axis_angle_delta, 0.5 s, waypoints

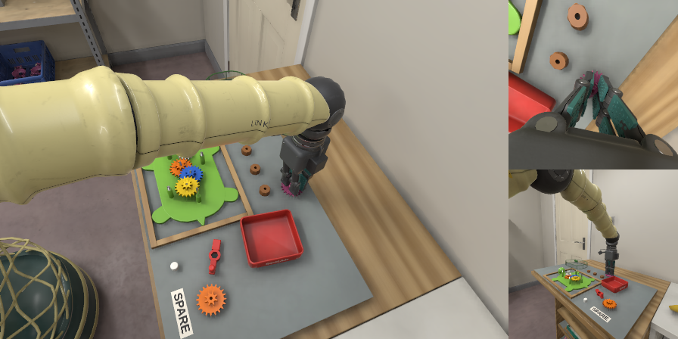R 955 -296 42, 0 0 -100, 99 12 0, 10. Camera 668 -559 594, 32 49 -81, 88 -48 6

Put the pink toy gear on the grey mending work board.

position: 0.0 -0.1 0.1; gripper: 2.6
